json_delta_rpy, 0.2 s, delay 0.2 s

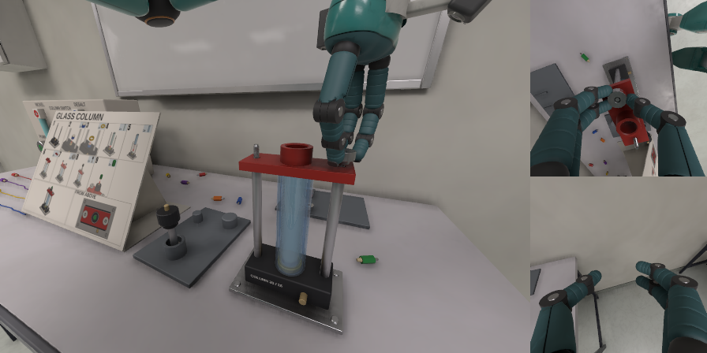R 593 -293 1106, 84 15 -53, 18 -98 0, 48, tips 0 -33 145, 12 32 146, -12 32 147. L 377 152 1013, -1 1 -100, -100 -5 1, 17, tips 0 18 145, 12 -17 146, -12 -16 146. Base. Head 46 21. Camera 172 67 1058, 65 67 -36, 72 -70 0

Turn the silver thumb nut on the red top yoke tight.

{"left": {"position": {"x": 0.5, "y": 0.8, "z": -0.1}, "rotation": {"roll": 0.0, "pitch": 0.0, "yaw": -25.5}, "grip": 0.02}}
